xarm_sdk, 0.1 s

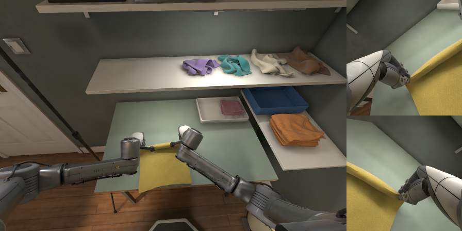R 579 -82 867, 2 0 -100, 100 7 2, 0, tips 17 40 135, 25 54 136, 6 56 135, -11 51 131. L 552 144 867, 2 0 -100, -100 -6 -2, 0, tips 17 -43 134, 25 -52 135, 6 -55 137, -11 -52 131. Base. Camera 133 -4 1622, 64 -4 -76, -6 -100 0
right.set_servo_cartesian([579.0, -82.2, 867.4, 178.7, 0.0, 94.0])
right.set_gripper_position(0)
right.move_thumb(16.6, 39.5, 135.0)
right.move_index(24.7, 53.9, 135.5)
right.move_middle(6.0, 55.8, 135.0)
right.move_ring(-11.1, 51.0, 130.9)
left.set_servo_cartesian([552.1, 143.8, 867.5, -178.9, 0.0, -86.8])
left.set_gripper_position(0)
left.move_thumb(17.3, -42.9, 134.2)
left.move_index(24.8, -52.3, 134.9)
left.move_middle(6.5, -55.3, 136.7)
left.move_ring(-11.3, -51.6, 131.4)
base.move(0.0, 0.0, 0.0)

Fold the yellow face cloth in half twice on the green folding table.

right.set_servo_cartesian([568.5, -82.0, 876.8, 175.7, 0.0, 95.0])
right.move_thumb(18.7, 54.6, 130.8)
right.move_index(22.8, 46.1, 132.6)
right.move_middle(5.8, 52.1, 133.1)
right.move_ring(-11.1, 50.9, 130.8)
left.set_servo_cartesian([541.6, 143.0, 876.8, -175.9, 0.2, -87.3])
left.move_thumb(17.8, -54.3, 130.7)
left.move_index(23.5, -47.7, 133.1)
left.move_middle(5.8, -49.5, 134.0)
left.move_ring(-11.3, -52.3, 131.4)
base.move(-0.2, 0.0, 0.0)
